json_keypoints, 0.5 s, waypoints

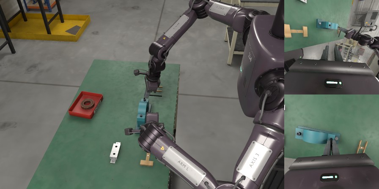R 533 -265 122, 27 -1 -96, 26 -96 8, 5. L 462 38 241, 9 -81 -58, 4 -58 81, 18. Base. Camera 354 808 1076, 14 -74 -66, -99 -15 -4
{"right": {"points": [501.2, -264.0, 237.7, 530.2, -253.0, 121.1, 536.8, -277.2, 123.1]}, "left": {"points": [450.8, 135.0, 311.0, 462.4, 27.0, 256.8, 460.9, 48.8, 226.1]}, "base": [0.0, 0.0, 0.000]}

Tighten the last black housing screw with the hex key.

{"right": {"points": [502.0, -269.2, 238.4, 527.8, -268.0, 120.8, 546.7, -271.2, 126.6]}, "left": {"points": [450.7, 134.7, 311.1, 462.3, 26.7, 256.8, 460.8, 48.5, 226.1]}, "base": [0.0, -0.2, 0.000]}
